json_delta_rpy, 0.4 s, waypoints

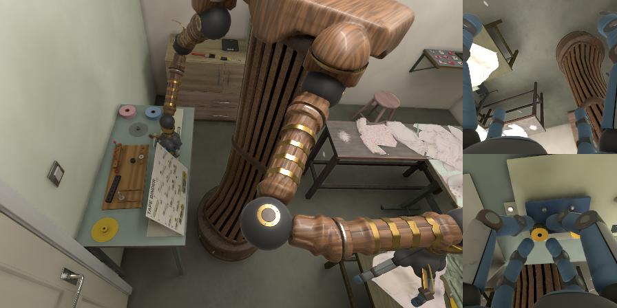R 238 -412 49, 0 -1 -100, -100 4 0, 35, tips 0 -27 178, 27 0 178, 0 27 179, -28 0 178. L 219 690 601, 0 0 -100, 94 -34 0, 195, tips 0 110 179, 110 0 179, 0 -110 179, -110 0 179. Base. Camera 734 451 1339, -48 -38 -79, -71 70 10

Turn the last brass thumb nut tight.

{"right": {"position": {"x": 0.3, "y": 0.3, "z": 0.0}, "rotation": {"roll": 0.2, "pitch": 0.2, "yaw": 40.6}, "grip": 0.12, "thumb": {"thumb_x": 0.0, "thumb_y": 5.7, "thumb_z": 0.0}, "index": {"index_x": -4.9, "index_y": 0.0, "index_z": 0.1}, "middle": {"middle_x": 0.0, "middle_y": -6.3, "middle_z": 0.1}, "ring": {"ring_x": 7.7, "ring_y": 0.0, "ring_z": 0.2}}, "left": {"position": {"x": 0.4, "y": -0.4, "z": 0.2}, "rotation": {"roll": 0.0, "pitch": -0.1, "yaw": 0.0}}}
